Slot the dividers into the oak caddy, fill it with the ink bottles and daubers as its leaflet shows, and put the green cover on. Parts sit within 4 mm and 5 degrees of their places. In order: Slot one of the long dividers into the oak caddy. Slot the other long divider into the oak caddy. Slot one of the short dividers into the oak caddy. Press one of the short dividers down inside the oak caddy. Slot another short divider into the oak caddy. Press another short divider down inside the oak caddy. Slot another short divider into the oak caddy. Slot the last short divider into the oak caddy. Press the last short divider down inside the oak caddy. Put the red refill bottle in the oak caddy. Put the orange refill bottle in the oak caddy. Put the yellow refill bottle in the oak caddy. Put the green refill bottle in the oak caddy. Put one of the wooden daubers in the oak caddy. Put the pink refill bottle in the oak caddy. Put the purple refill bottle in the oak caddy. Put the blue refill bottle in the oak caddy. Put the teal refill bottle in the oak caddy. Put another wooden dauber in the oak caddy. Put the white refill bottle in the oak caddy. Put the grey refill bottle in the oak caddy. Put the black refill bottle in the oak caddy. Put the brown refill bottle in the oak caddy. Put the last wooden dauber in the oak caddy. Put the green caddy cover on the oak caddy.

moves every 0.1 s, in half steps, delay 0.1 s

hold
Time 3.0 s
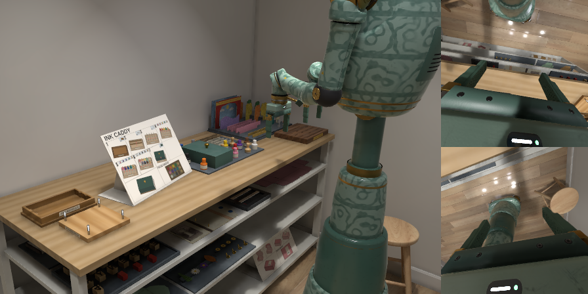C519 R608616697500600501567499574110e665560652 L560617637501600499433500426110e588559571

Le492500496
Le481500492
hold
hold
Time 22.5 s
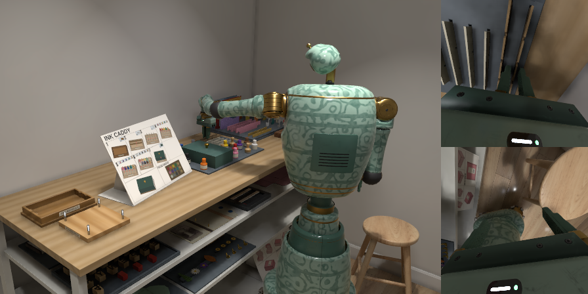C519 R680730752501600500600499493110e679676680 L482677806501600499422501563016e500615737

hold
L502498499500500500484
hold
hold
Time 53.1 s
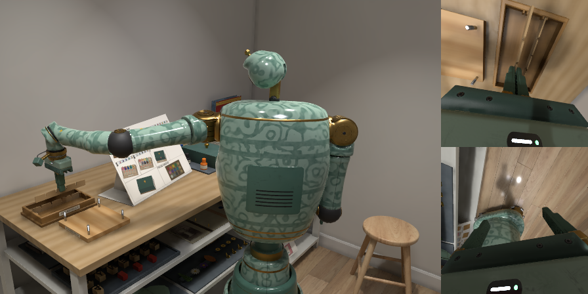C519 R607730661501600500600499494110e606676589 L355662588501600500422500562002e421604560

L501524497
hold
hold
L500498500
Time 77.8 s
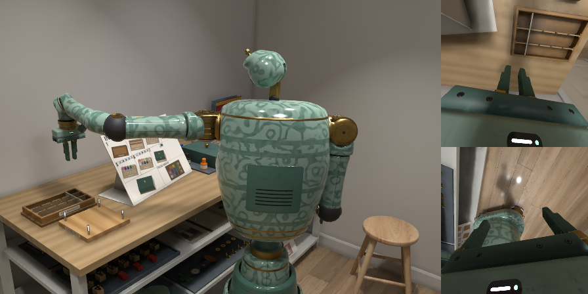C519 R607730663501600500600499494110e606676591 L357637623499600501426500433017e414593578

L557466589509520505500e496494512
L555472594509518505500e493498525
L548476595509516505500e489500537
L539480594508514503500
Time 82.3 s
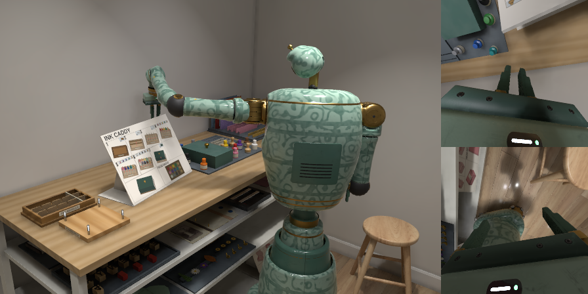C519 R655730721501600500600499493110e654676649 L422626723494599512411500455017e458592655

L507502506500502500500
L517508515500506500500
L531516528497514499500
L545522540497520499500
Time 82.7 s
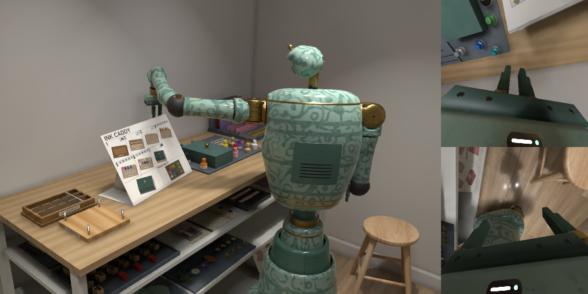C519 R654730721501600500600499493110e654676649 L425628726495599512408500460017e457593657

L560530555497526499500
L570536564497530499500
L574540568497532499500
L577540570497532499500
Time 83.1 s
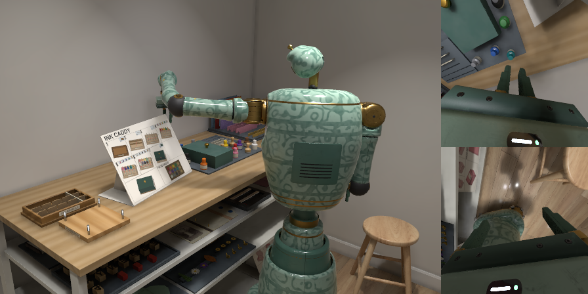C519 R654730721501600500600499493110e654676649 L440635740498599510402500480017e458594665

L577540570497534499500
L578540571497534499500
L575540570497532499500
L575540570496532500500
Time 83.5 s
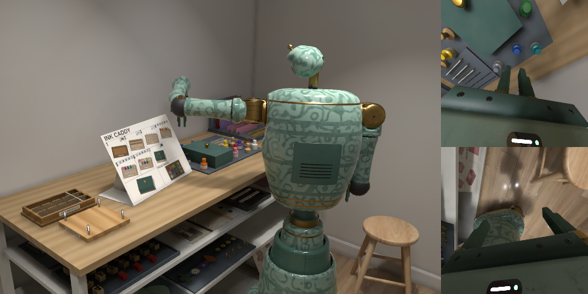C519 R654730721501600500600499493110e654676649 L456644755501600507400500505017e460599679

L577540570496534502500
L578538571498534501500
L575538570498532501500e537516578
L575540570498534501500e544518579
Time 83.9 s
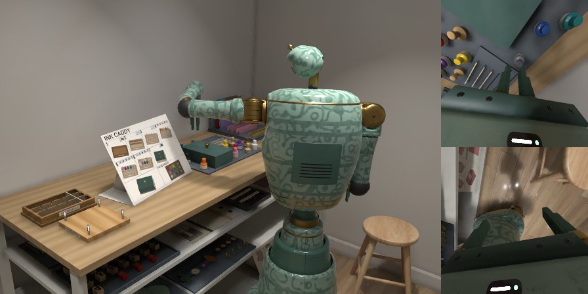C519 R654730721501600500600499493110e654676649 L473653770502600504404501529017e467604696

L575538570498534501500
L575540570496532502500
L568536564499530503500
L563534558499528503500
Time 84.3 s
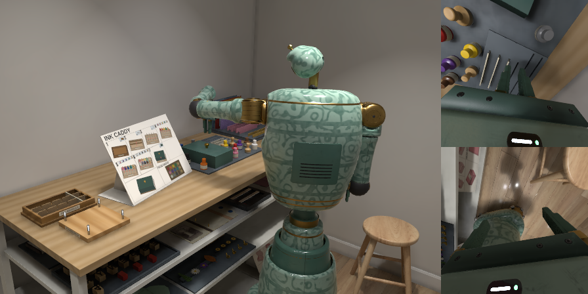C519 R654730721501600500600499493110e654676649 L489662785502600501414501552017e480609713

L549530544499522503500
L536526535501516502500
L520522522503508501500
L509516511501504502500
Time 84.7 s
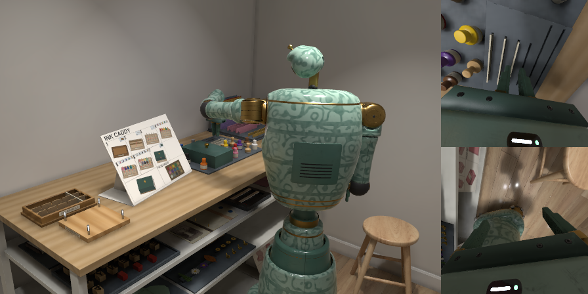C519 R655730721501600500600499493110e654676649 L497668793501600499421501562017e489611720

L503508503
hold
L499498498502500499500
hold
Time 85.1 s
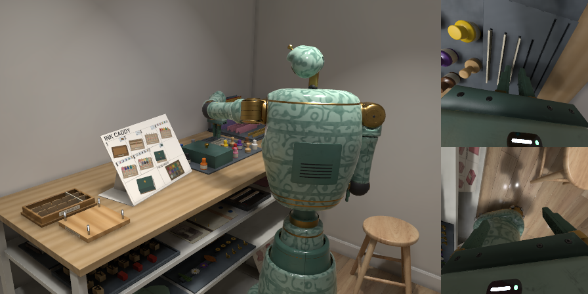C519 R655730721501600500600499493110e654676649 L498669794500600500422501563017e491612722

hold
L502506499
L504514498
L506526498
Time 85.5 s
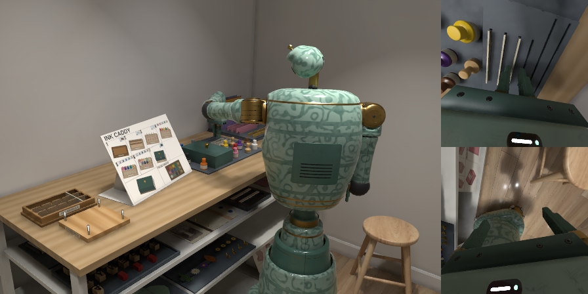C519 R655730721501600500600499493110e654676649 L498671793501600500422500563017e491613721

L504532498
L502526499
L500514500
L499506498
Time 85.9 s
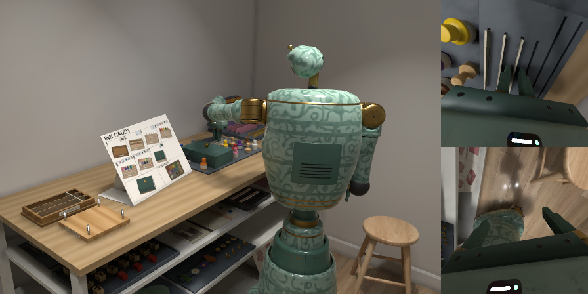C519 R655730721501600500600499493110e654676649 L498676793501600500422501563017e492615722

hold
hold
L500500500500500500483
hold
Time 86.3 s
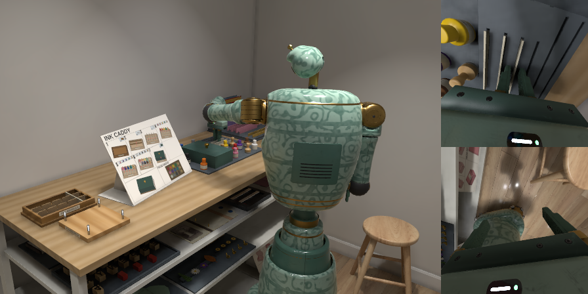C519 R654730721501600500600499493110e654676649 L498677793501600500422501563002e492616721

hold
hold
L500496500
L500490500
